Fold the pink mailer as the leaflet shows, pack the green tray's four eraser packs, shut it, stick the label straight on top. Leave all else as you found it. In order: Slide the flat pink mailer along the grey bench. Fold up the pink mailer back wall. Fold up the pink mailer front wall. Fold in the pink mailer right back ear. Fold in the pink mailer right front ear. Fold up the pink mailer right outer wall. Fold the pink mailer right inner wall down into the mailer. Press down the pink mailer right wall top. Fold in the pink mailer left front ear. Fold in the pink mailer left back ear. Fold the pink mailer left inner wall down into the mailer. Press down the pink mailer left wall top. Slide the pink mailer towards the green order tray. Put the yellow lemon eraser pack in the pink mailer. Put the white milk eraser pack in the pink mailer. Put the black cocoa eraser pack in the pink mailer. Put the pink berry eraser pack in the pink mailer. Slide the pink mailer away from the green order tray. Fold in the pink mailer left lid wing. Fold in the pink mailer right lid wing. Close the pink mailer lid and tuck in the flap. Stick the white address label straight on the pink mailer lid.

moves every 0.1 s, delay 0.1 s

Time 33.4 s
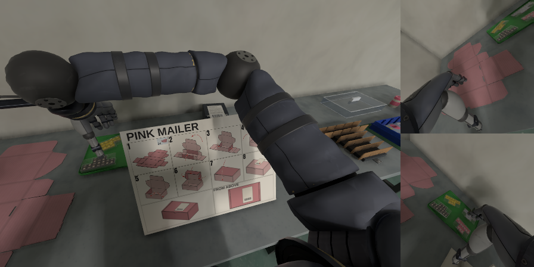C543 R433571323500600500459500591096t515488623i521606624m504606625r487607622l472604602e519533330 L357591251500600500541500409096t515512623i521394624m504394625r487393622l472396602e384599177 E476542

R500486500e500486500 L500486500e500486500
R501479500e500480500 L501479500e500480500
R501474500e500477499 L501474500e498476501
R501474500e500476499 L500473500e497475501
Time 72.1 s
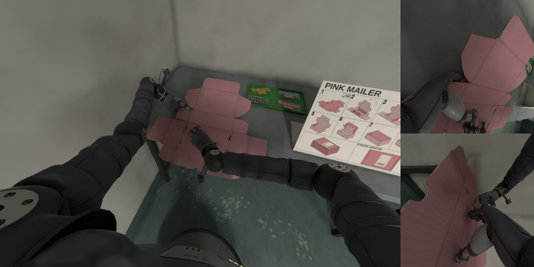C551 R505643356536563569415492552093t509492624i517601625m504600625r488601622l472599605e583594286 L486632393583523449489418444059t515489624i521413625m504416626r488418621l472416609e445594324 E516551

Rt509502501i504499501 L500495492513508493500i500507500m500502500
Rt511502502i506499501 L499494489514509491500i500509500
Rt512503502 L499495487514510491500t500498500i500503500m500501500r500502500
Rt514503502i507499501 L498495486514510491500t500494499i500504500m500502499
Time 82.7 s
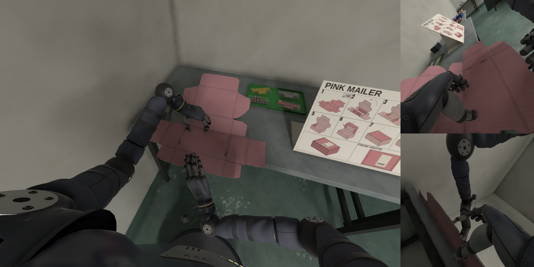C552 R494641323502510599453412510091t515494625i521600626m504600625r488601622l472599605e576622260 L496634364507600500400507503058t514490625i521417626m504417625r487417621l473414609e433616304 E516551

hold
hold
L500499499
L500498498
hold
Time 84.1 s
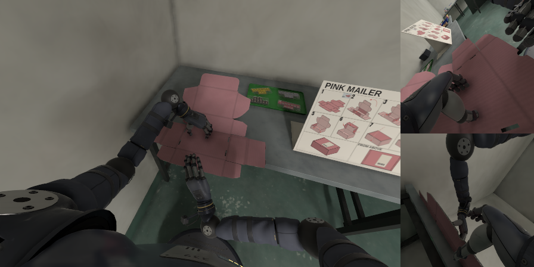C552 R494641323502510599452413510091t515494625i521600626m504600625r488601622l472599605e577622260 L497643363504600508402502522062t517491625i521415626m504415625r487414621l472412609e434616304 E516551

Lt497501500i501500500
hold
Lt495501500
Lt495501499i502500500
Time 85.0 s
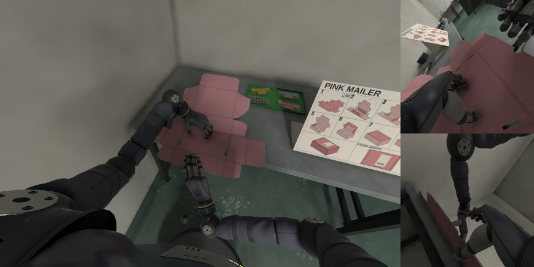C551 R494641323502510599452413510091t515494625i521600626m504600625r488601622l472599605e576622260 L498643364504599510403501526063t515493624i521415625m504415625r487414621l472412609e434616305 E516551

Li502500501
hold
hold
Lt498499501
hold
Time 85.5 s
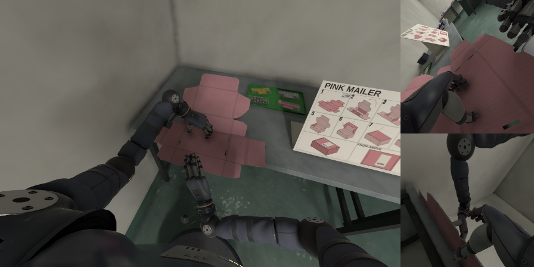C551 R494641323502510599452413510091t515494625i521600626m504600625r488601622l472599605e576622260 L498643364505599510403502526063t514493624i521415625m504415625r487414621l472412609e434616305 E516551

hold
Lt499499500
Lt501498500i501501500m500501500
Lt502492500i500504500m500502500
R501496500501500502500 Lt502487499i500507499m500504499
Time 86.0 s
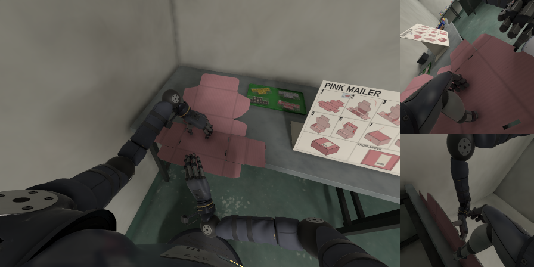C551 R494641323502510599452413510091t515494625i521600626m504600625r488601622l472599605e576622260 L498643364504599510403501526063t514492625i521415625m504415625r487414621l472412609e434616305 E516551

R502487498504500505500 Li500507500
R503481498505500507500 Lt502490500i500506500m500501500
R504478501504500506500e503496506 Lt502493500i500504501m500499501
R504477506503500505500 Lt502497500i500503500m500498500
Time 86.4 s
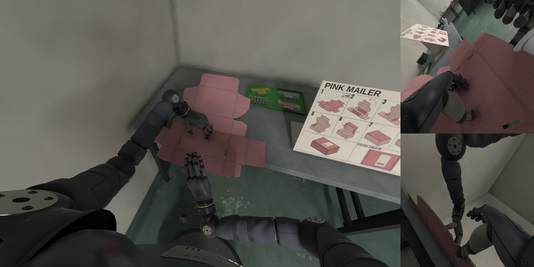C551 R495635322501505600459409505092t516492624i521600626m504600625r488601622l472599605e577622260 L498643364504599511403501526058t514489624i521415625m504418625r487414621l472412609e434616305 E516551

R504477509501500504500 Lt502499500i500502500
R505478513500500503500t497505501 Lm500498500
R505481517499500502500t496508501 Lt502500500
R505484521499500501500t496510502 Lt502501500i501501500
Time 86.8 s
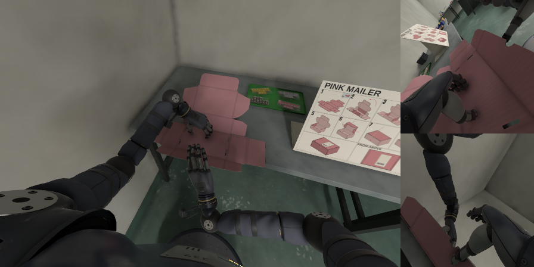C551 R496626325501504600464407504096t518487623i521600626m504600625r488601622l472599605e579619263 L498643364504599511404501526059t514489624i520415625m504416625r487414621l472412609e434616305 E516551

R506486524499500500500t496511502
R507490525498500500500t496511502
R507493527498500500500t497511502
R507497527498500500500e502490511 Lt501501501
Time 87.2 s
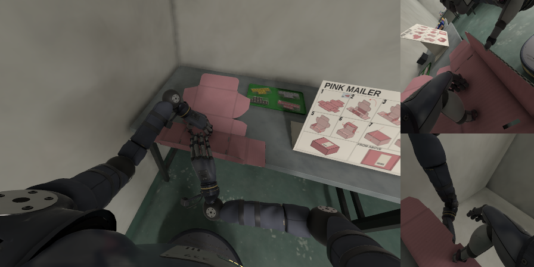C551 R499621334501508600466406508094t516491623i521600626m504600625r488601622l472599605e582616266 L498643364504599511404501526060t514489624i520415625m504415625r487414621l472412609e434616305 E516551

R507501527t497511502e501491511
R507507526499500500500e499494509
R507512525
R505513521t499502500 Lt502502500i501500501
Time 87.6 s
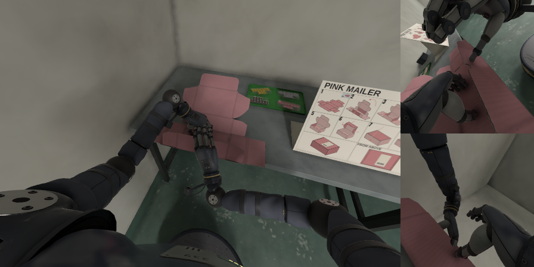C551 R501622344501510599466406510085t514500625i521600626m504600625r488601622l472599605e582613270 L498643364504599511403501526059t513489624i520415625m504415625r487414621l472412609e434615305 E516551

R504510516t499499500
R500504502t500497500
R496497485t501494499
R491496470499500500500t502492499
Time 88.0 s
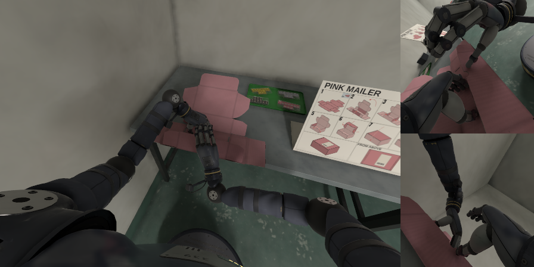C551 R502623346501510599466406510082t512503626i521600626m504600625r488601622l472599605e581613271 L498643364504599511404501526059t514489624i520415625m504415625r487414621l472412609e434616305 E516551

R489501461t502491498e500510487
R491504468t502493499
R495503486
R499502498t501499500
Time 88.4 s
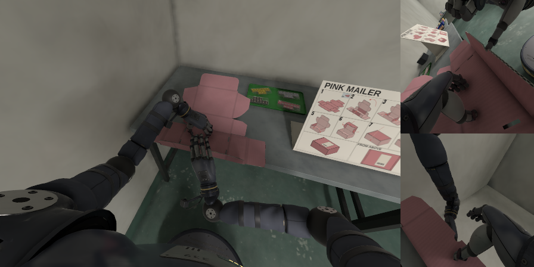C551 R498623332501511599466406511092t515493624i521600626m504600625r488601622l472599605e582616266 L498643364504599511404501526060t514490624i520415625m504415625r487414621l472412609e434616305 E516551

Rt500501500
hold
hold
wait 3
R511498497493501504500t500501500i500499500m500499500r500499500 L498499499499495500500
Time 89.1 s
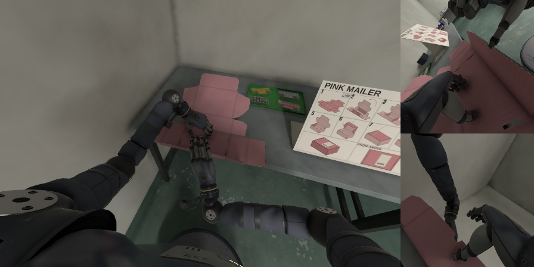C551 R498623331501511599466407511092t515493624i521600626m504600625r488601622l472599605e582617265 L498643364504599510404501526060t514490624i520415625m504415625r487414621l472412609e434616305 E516551

R522495493487501508500t500502500r500498500l500501500 L498487499498490499500t501503500i501498500m500498500r500499500l500499500e499505494
R528494490484501510500t500506501i500498500m500498500 L498475496499485497500t501504500i500497500m500496500r500497500l500498500
R529493489484501511500t500502500i500498500m500498500r500498500l500499500 L498469492499483497500t500504500l500498499
R528493490484501510500t500505501e528490486 L496472489499481496500t500505500i500496500m500496500r500496500l500496499
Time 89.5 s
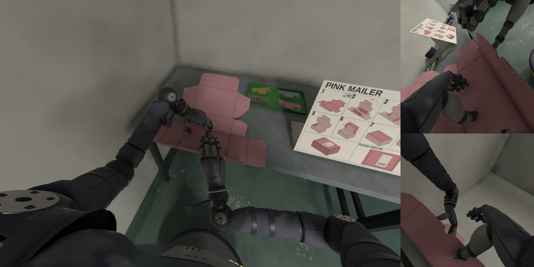C552 R507622328500530596477407529086t515497625i521598626m504598625r488599622l472599605e590616260 L497636362505599509401504510065t515493624i521413625m504413625r487412621l472410609e433617302 E516551

R528494493484501510500t500500499i500499500m500498500r500498500l500501500e527487488 L496478488499481496500r500497500
R529494495484501510500t500504500i500499500l500499501e528486487 L497484488498481496500t500504500i500496500m501496500r500496500l499494498
R530493496484501510500t500499500i500498500m500498501r500498500e528485487 L499487488498482496500t500504500i500497500r500497500
R531493499483501510500t500499500i500499500m500499500e528482488 L500489487498482496500t500504500i500496500m500496500r500496500l500496498
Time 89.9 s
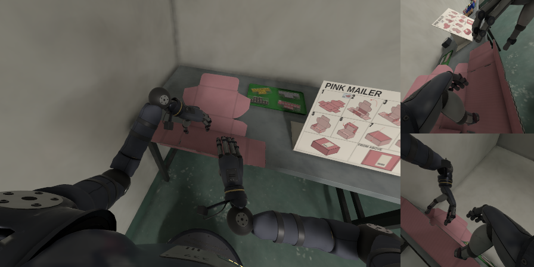C552 R520620324495552586491414551082t515500624i521596626m504596625r488597622l472598605e602611254 L496627357509599509402510482074t515498624i521408626m504408625r487408621l472407608e431621296 E516551

R532494502483502509500t500499500i500499500m500498500r500498500l500498501e528479489 L500490487499481496500t500504500i500497500m500497500r500497500l500497499
R533494508484502509500t500505500m500499500e527474492 L499491488499481496500t500503500i500497500m500496500r500497500l500497498
R533494514484501509500t500502500i500498500m500498500r500498500l500498501 L500492488499482496500t500503500i500497500m500496500r500496500l500495498
R532499521483501510500t500505500i500498500 L501493487498482496500t500503500i500497500
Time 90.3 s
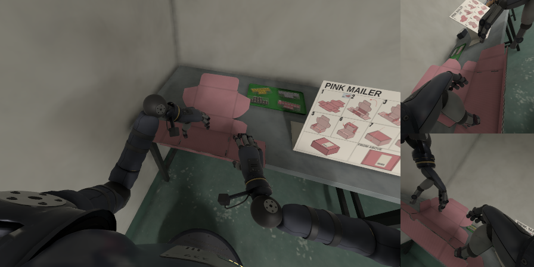C552 R533618326488570571504429570079t515501625i521595626m504595625r488595622l472596607e614602250 L495623352512599510412515455083t515502624i521404626m504404625r487404621l473405607e431626288 E516551

R531505526483502510500t500500499m500498500r500498500 L500494487498481496500t500504500i500496500m500497500r500496500l499495498
R530512534484502509500t500503500e512476505 L500495487499481496500m500497500e513511480
R527517540484502509500t500508500i500496500m500497500r500498500l500499501e507479512 L500496487499482496500t500503500i500497500m500496500r500496500l500497498e512509480
R525519543484502509500t500499500i500498500m500499500e501483517 L501497488498482496500e502505485
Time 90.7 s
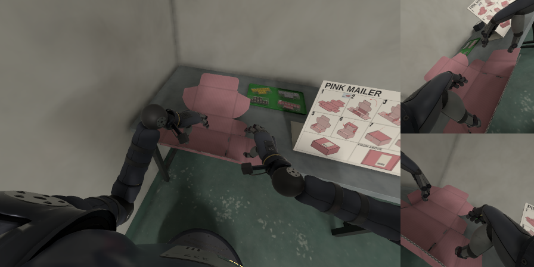C552 R546622338479583552514450585074t515503624i521593626m504593625r488593621l473595607e622590250 L496620346515598512429520432092t515507624i521400625m504400625r487400622l472400605e435630279 E516551

R522518545484502509500t500498500m500498500r500498500l500498501e496485522 L501498488498482497500t500503500i500497500m500497500r500496500l500497498e497503488
R520517546485502508500e493485526 L501502488499481497500e494503488
R517518546485502508500t500501500i500501500m499500500r500498500e489484531 L501508488499482496500t501503499i500498499m500497500r500497500l499495497e496504482
R512523547485502508500t500506500i500499500m500499500e481486537 L501525491499483496500e490504473
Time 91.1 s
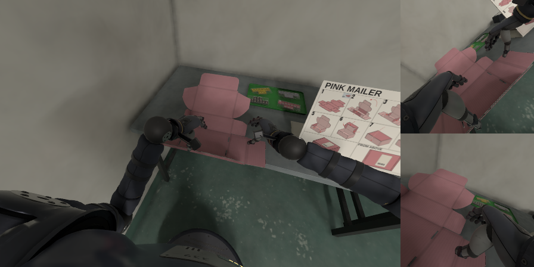C552 R555630357468589533522473594072t515503624i521591626m504591625r488591621l473593608e621583258 L496620341517597515452521415096t515510624i521398625m504397625r487396622l473401605e435632273 E516551

R504526546485502507500t500501500i500498500m500498500r500498500l500499501 L501542495499485497500i500496499m500498500l499495497e486503466
R493524532487501506500t500503500i500499500 L501550500499488497500e491503466
R486519515489500505500t500498500i500499500 L501546503499491498500t500501500m500499500r500499500
R490511503 L501533502500494499500m500499500
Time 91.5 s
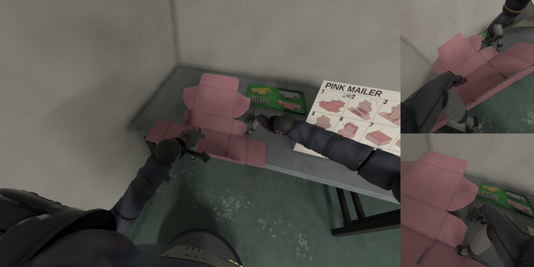C552 R555640372459590515525496597068t515507624i521590626m504589625r488589621l473591608e612578274 L497637340519597516471521407096t515511623i521396625m504395625r487394622l473399604e431633260 E516551

L501521501500497499500r501500500
L501517502498498500500e496499499
L500515504496498501500i500502501m500503500r500504500l499499499e497499507
L500506507492499502500t500493502i500504501m500502500r500507500l500501501
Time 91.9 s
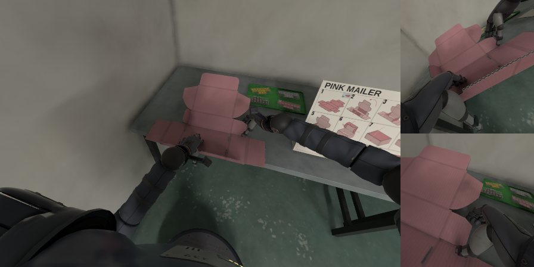C551 R553641373458590512525499597069t515505624i521589626m504589625r488589621l473591608e609578277 L497646341518597516476521405096t515512623i521396625m504393625r488394621l473399604e431634255 E516551

L501502507487501503500t500490502i500505501m499504501
L501501508485502504500t500489503i500505501m499505502r500504500l500501500
L501501507484502504500t500490502i500506501m499507502r500505500l500503502
L500502506484502504500t500496501i500504500r500505500e507494535
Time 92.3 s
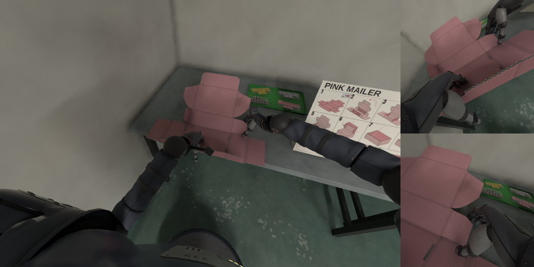C551 R553641373458590512525499597069t515505624i521589626m504589625r488589621l473591608e609578277 L498644344515599504475507403089t516503626i521402626m505396624r488401621l473401605e433634264 E516551

R500501501499500501500i500501500 L500502506484502504500i500502500e505493534
R501501503499500503500i500499500 L499503505485502504500r500502500l500502501
R501499503500500504500t500501500i500498500m500498500r500498500l500498501 L499504503487502503500t499499500i500501500m499502501
R498493492501500506500t500505500i500499500m500499500 Lt499497500m499502501r500501500
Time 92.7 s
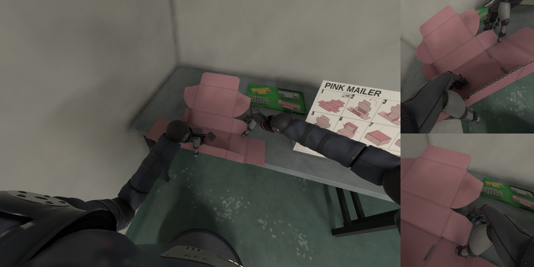C551 R553641373456589512525500597069t515505624i521589626m504589625r488589621l473591608e609578277 L498642345511599488473491404082t516500626i521405626m505401624r488405621l472404607e436631277 E516551

R494487479502500508500t500502500i500498500m500498500 Lt500496500i500502500r500501500
R491488474502500508500t500505500 L499507498495500501500t500495500i500503500m499502502r500502500l500501501
R490492475502500507500t500510500i500494500m500497500r499495500l500495500 Lt500494500i500503500m499503502
R491492475502500506500t501516499i500491500m500495499 Lt500494500i500504500m499504502r500502500l500502501
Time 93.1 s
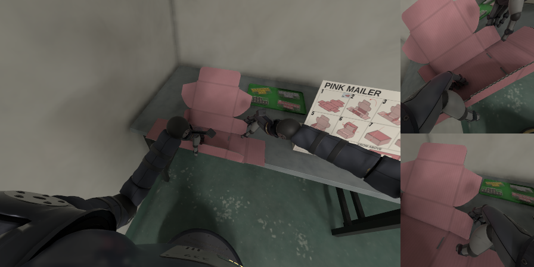C551 R550636365447583514525500597063t515509624i521588626m504587625r488587621l473589609e614579271 L497641346510598485472488405075t515495626i521408626m505401624r488407621l472405607e437630279 E516551

R493489475502501504500t500511499i500493500m500497499r500496500e513502481 Lt500494500i500504500m499505502r500502500
R491490481t500493500i501499500m500499500r500501500l499501500 Lt500493499i500504500m499506501r500502500l500501500
R486495489499501500500t499490501i501499500m500499501r501500500l500501500 Lt500493499i500504500m499507501r500503500l500502501
R478495500499500499500 Li500504500m499508501r500503500l500503501
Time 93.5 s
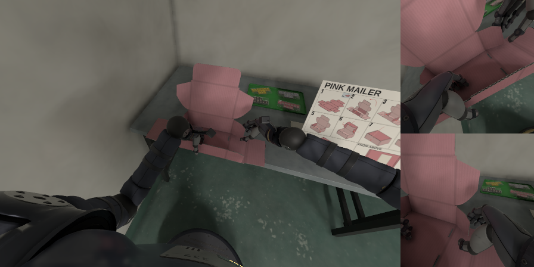C551 R546632355443580517527499596052t515517624i521584626m504583625r487584621l472585609e619581263 L497641346510598485472488405065t515487626i521413626m505402624r488409621l473408608e437630279 E516551

R471493508499499498500t500498500i501496500m500498500r500498500l500498500 Lt500499499i500504499m499510501r500506500l500505501
R469494510499499496500 Li500504499m499511501r500508500l500507501
R472497509499499496500 Lt500502499m499512501r500508500l500507500
R483499506500500497500 Lm499511502r500506500l500505500
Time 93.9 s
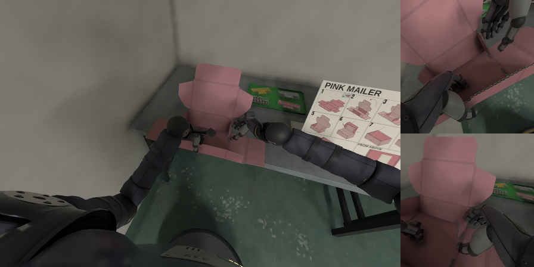C551 R536630357446582516527499596055t515512625i521582626m504582625r488582621l473584609e613583269 L498642346510598484472488405059t516485625i521418626m505405624r488415621l473414609e437630279 E516551

R495500502500500499500 Li500501500r500504500l500504500
R500501500 Lt500501500m499508501r500503500
hold
Ri499500500 Lt499501500
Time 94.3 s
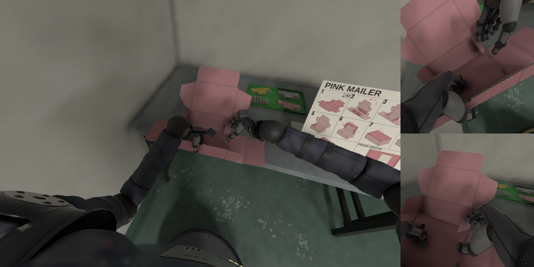C551 R532630358447584515526499596054t515512624i522580625m504582625r488582621l473584609e610583272 L497642346510598484472488405058t516487624i521419625m504409624r488422621l473420609e437630279 E516551

Lt499501500
Li500499500
R500501500 Lt500501500
Ri500501499
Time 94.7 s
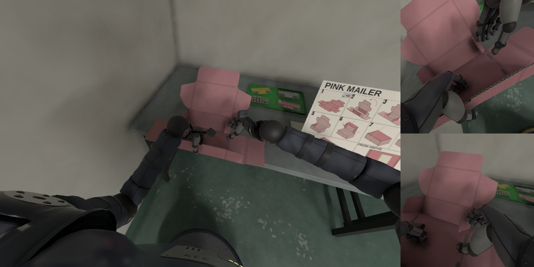C551 R532630358447584515526499596054t515512624i521580625m504582625r488582621l473584609e611583272 L498642346510598484472487405059t515488624i521419625m504410624r488422621l473420610e438630279 E516551

R499501500
hold
Ri501501500
R493503502499500499500t500503500i501498501r500499500l500499500
R482507505499500497500t500508500i500496501m500498500e486501513
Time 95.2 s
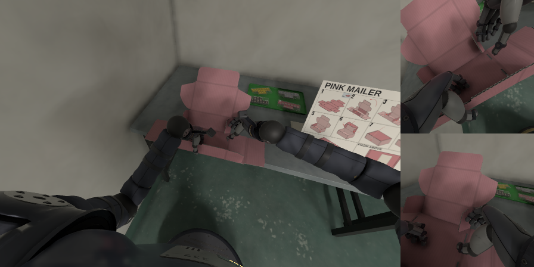C551 R532630358447584515526499596054t515512624i521581624m504582625r488582621l473584609e611584272 L497642346510598484472487405060t515489624i521419625m504410624r488422621l473420610e438630279 E516551

R477512509499499496500t501513499i500493500m500496500r500498500l500498500
R478516513500499496500t501519497i500489499m500494499r500498500
R483520514499499496500t500497500i500501500m500498500r500498500l500498500
R488521514t499491501i500505501l500499500
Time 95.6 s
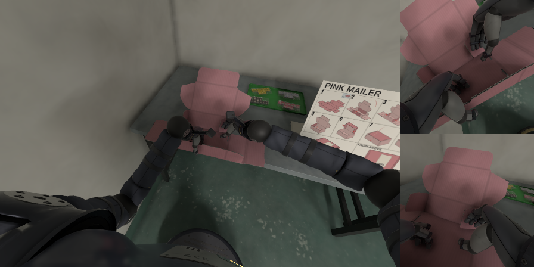C551 R524635361451586514526499597036t516525624i521574625m504578625r488580622l473582609e603586278 L498642346510598484472487405060t515489624i521419625m504411624r488422621l473420610e438630279 E516551

R495512509500500498500i500506501r500499500
R504498500
R518487492501501499500t500499500i500499500m500499500r500501501l500498500
R534477486502501498500t500501500e532484483
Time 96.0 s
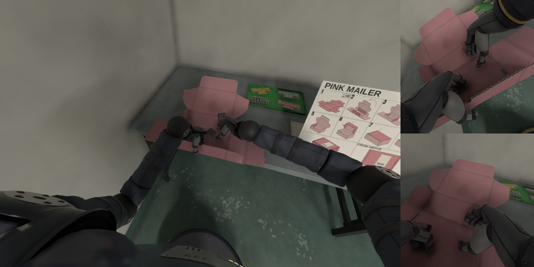C551 R522639364454588513525498597047t515516625i521578626m504578625r488577621l473581609e599587281 L498642346510598484472487405059t515489624i521419625m504411624r488422621l473420610e438630279 E516551

R542479478502501498500t500504500i500498500r500498500l500497500e538483475
R541489470502501498500t501509499i500496499m500499500e538489467
R537498463502501498500t501515498i500492499m500497500r500497500l500498500
R532504458t500502500i500498500m500499500
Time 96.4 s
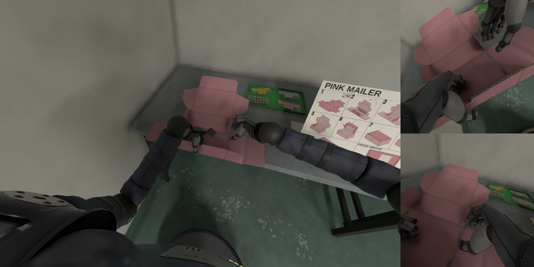C551 R538632355457589517527494596041t515520624i521576625m504577625r488577622l473578609e613582271 L497642346510598484472487405059t515489624i521419625m504411624r488422621l473420610e437630279 E516551

R526507454501501499500t500505499i500496500m500497500r500497500l500497500
R522510451502501498500t499494501i500501500
R505512457502501498500t500498500m499500500r500497500l500497500e512507468
R477514469502502499500t500502500i500498500m500499500e495518493
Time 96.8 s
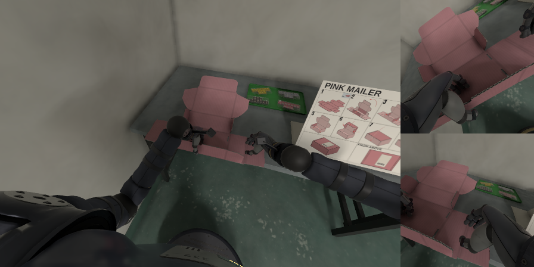C551 R550634336460589521528491595031t515526624i521571625m504573625r488574622l473575609e625582251 L497642346510598484472487405059t515489624i521419625m504411624r488422621l473420610e437630279 E516551

R468512482502502499500t500499500i500499500m500497500
R480507493t500503500m500499500
Rt500497500m500498500
R500500501
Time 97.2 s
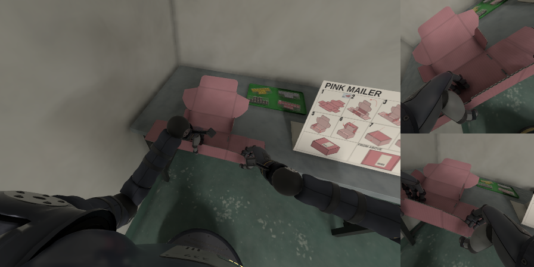C552 R542638326462589524530487594031t515525624i521570625m504572625r488571622l473574609e623589250 L498642345510598484472487405059t515489624i521419625m504413624r488422621l473420610e438630279 E516551

hold
hold
hold
hold
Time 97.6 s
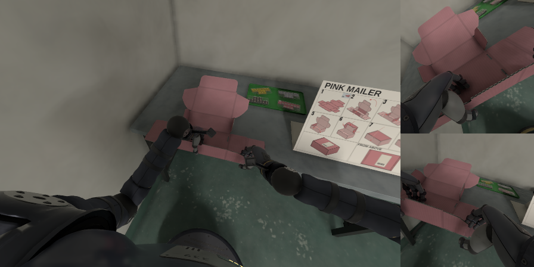C551 R542638327462589524530488594033t515523624i521570625m504571625r488571622l473574609e622589250 L498642346510598484472487405059t515489624i521419625m504413624r488422621l473420610e438630279 E516551

hold
R497501516501501500500t500501500r500499500l500499500
R494501530502501500500t500507500i500497500m500498500r500498500l500498500
R496500532503500500500t500502500i500499500m500499500
R500500526503500501500t501509498i500496499m500498499r500495500l500495500e494499512
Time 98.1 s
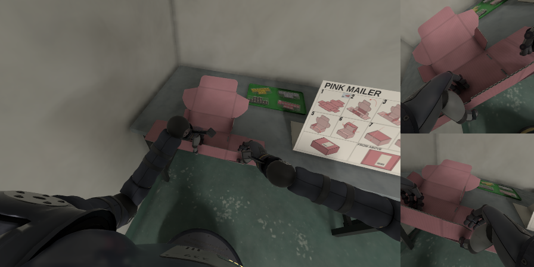C551 R541639334462589526531486594029t515525624i521569625m504570625r488570622l473572609e620590254 L498642346510598484472487405059t515489624i521419625m504413624r488422621l473420610e438630279 E516551

R496499524503500501500t502514496i500494498m500497499
R489499523504500501500t501511497i500496499
R483499520504499502500t501512497i500495499m500497499
R479501515504498503500t501504500i500498500m500497500r500502500l499501500
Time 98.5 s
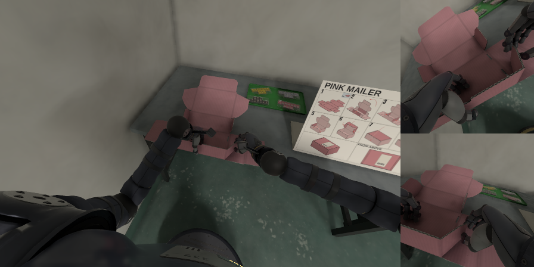C551 R538638343460587530531482593016t515534622i521564623m504567624r488566622l473568609e616591260 L497642346510598484472487405059t515489624i521419625m504413624r488422621l473420610e437630279 E516551

R477503510505498504500t501503500i500497500
R475505505506498504500t500499501i500499501r500501500l500501500e486515504
R475506502506497505500t499486504i500505502m500502501e487515501
R474506500506495505500t499484504e487516499
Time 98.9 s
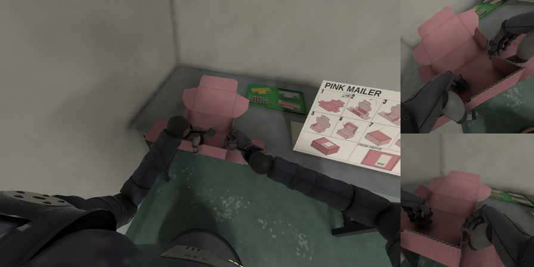C551 R527639348454582535529476593010t515538621i521562624m504564624r488567622l473569609e610597263 L497642346510598484472487405059t515489624i521419625m504413624r488422621l473420610e438630279 E516551

R478505500505496504500t500484503e489514499
R485503499503498503500t501489501
R500497499501499502500t502494501 Lm500501502
R517491499499499501500
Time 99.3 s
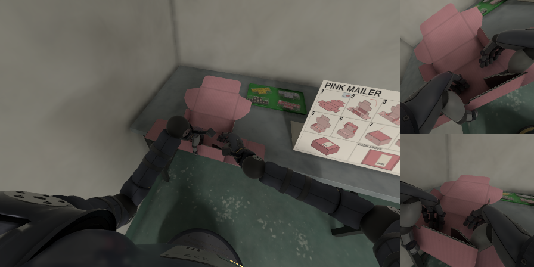C551 R520640348448577537525472593029t514522625i521567625m504566625r488567622l473569609e605602263 L497642345510598483472487405058t515490624i521419625m504416623r488422621l473420610e438630279 E516551

R535489497498499500500t501500500
R544490494498499500500t500505499e532474482
R541490488497499501500t500507499
R532489482496498502500
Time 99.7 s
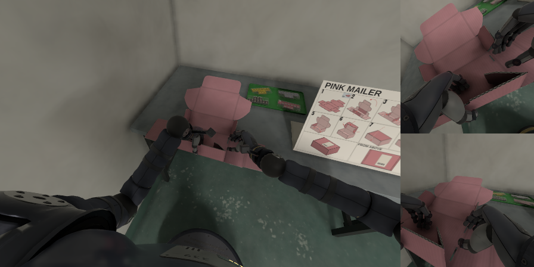C551 R535635346447577535524475594030t515522625i521567625m504566625r488567622l473569609e615595258 L497642346510598483472487405057t515490624i521419625m504417624r488422621l473420610e438630279 E516551

R527489478496497502500
R526488476496496501500t500502500
R525488475496497502500
R523489477497497502500
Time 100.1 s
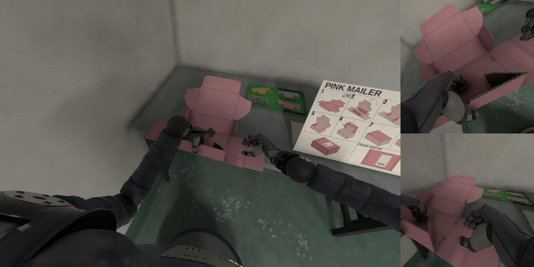C551 R546630336444578528520480596025t515526625i521567625m504567625r488567622l473569609e626584247 L497642346510598483472487405057t515490624i521419625m504417624r488422621l473420610e438630279 E516551

R514494486498498501500e511481485
R505498496
hold
hold
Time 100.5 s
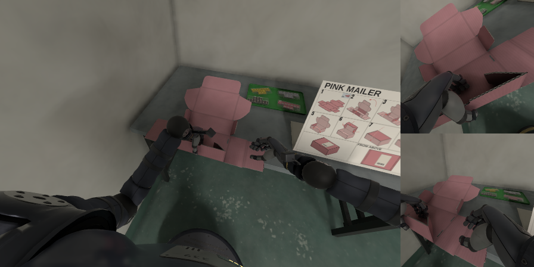C551 R551628330442577525519483597025t515527625i521567625m504567625r488567622l473569609e631577240 L497642346510598483473487405057t515490624i521419625m504417624r488422621l473420610e438630279 E516551

hold
hold
hold
hold
R501500501
hold
hold
R500501501
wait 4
Re499504498
Re497513493
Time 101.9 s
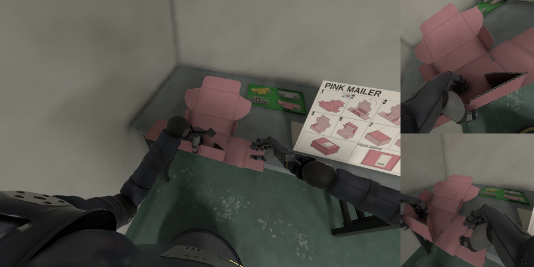C551 R551628330442577525519483597025t515527625i521567625m504567625r488567622l473569609e631577240 L497642346510598484473487405057t515490624i521419625m504417624r488422621l473420610e438630279 E516551

Re495520490
Re494523489
Re492524489
Re491524488
